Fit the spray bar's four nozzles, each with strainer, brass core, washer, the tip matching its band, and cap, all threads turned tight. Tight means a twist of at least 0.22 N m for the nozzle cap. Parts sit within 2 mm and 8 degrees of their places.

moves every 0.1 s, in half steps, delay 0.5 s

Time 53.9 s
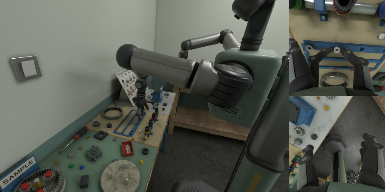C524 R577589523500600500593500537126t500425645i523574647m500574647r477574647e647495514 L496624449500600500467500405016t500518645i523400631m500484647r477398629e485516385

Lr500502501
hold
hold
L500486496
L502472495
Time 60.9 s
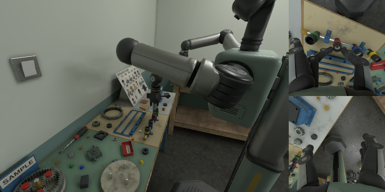C524 R577589523500600500593500537126t500425645i523574647m500574647r477574647e647495514 L519611442500600498493498400020t500520645i523406636m500482647r477406636e485510384

hold
Li500497498r500497498
L501496497t500501500m500499500
L501482497i500496496r500496496
L499468498r500497497e507468497
L492468508i500498498e514456503
L484476524e515468511
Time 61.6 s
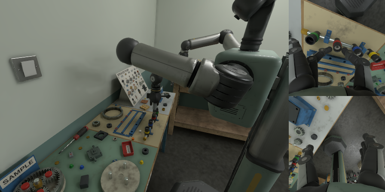C524 R577589523500600500593500537126t500425645i523574647m500574647r477574647e647495514 L519611442500600498493498400024t500522645i523401633m500480647r477402633e485510384

L471500545500506500500e518496527
L461526562502512499500
L453542569502520499500
L455548569503526501500
L461542557503526501500
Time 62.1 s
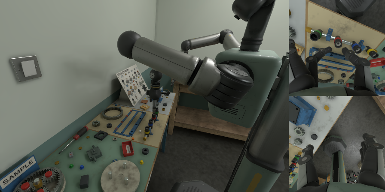C524 R577589523500600500593500537126t500425645i523574647m500574647r477574647e647495514 L518605443500600498493498400026t500523645i523398629m500479647r477398630e487504383

L472532542503520501500
L480522530503514501500
L487512516503508501500
L494504507
hold
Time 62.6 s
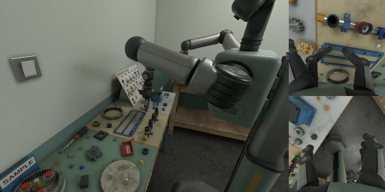C524 R577589523500600500593500537126t500425645i523574647m500574647r477574647e647495514 L507614461501600499477499403026t500523645i523397629m500479647r477398629e492509394

hold
L500498496500500500500
hold
hold
hold
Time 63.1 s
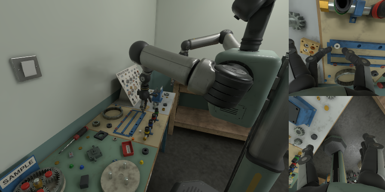C524 R577589523500600500593500537126t500425645i523574647m500574647r477574647e647495514 L502619467500600500468500405026t500523645i523397629m500479647r477398629e496513400

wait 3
L501506497
L504512498
L504516498
L501516497
L500514496
L500510496
L501506497
hold
hold
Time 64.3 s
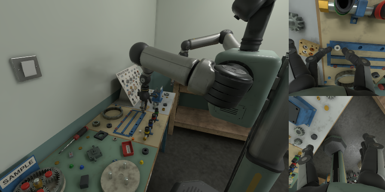C524 R577589523500600500593500537126t500425645i523574647m500574647r477574647e647495514 L503621467500600500468500405026t500523645i523397629m500479647r477398629e496515400

hold
hold
Lt500496500m500504500
Lt500494500m500506500
hold
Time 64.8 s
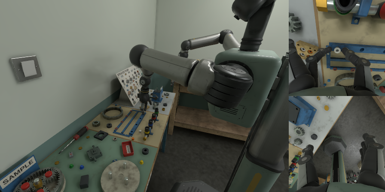C524 R577589523500600500593500537126t500425645i523574647m500574647r477574647e647495514 L503624467500600500468500405026t500523645i523397629m500479647r477398629e496517401

Lt500494500m500506500
Lt500494500m500506500
Lt500498499m500503499
Lt500498499i500503503m500504498r500502502
Li500505504r500504504
Li500506505r500505504
hold
Li500503502r500502501
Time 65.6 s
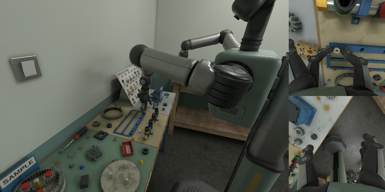C524 R577589523500600500593500537126t500425645i523574647m500574647r477574647e647495514 L503624467500600500468500405015t500517646i523397629m500484648r477398629e496517401

Li500502502r500502502
hold
hold
L499486498r500500499
L501470497i500499499r500498498
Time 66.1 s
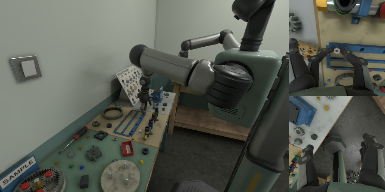C524 R577589523500600500593500537126t500425645i523574647m500574647r477574647e647495514 L503624467500600500468500405014t500517645i523402633m500485647r477403634e496517401

L507452495498500496500
L520438490496500491500
L548430480496500484500i500501500
L575434471494500481500
L578448470492500482500
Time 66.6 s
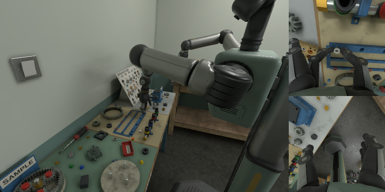C524 R577589523500600500593500537126t500425645i523574647m500574647r477574647e647495514 L503623468500600500468500405014t500517645i523404635m500485647r477404635e496516401

L569468474493500483500e501490497
L549492482495500489500
L528508489497500493500
L514508492
hold
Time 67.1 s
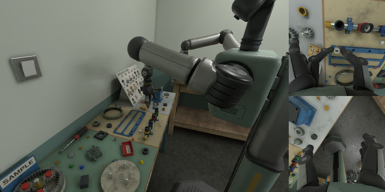C524 R577589523500600500593500537126t500425645i523574647m500574647r477574647e647495514 L513607464510599497467501405014t500517645i523405635m500485647r477406636e494508397

hold
hold
hold
hold
hold
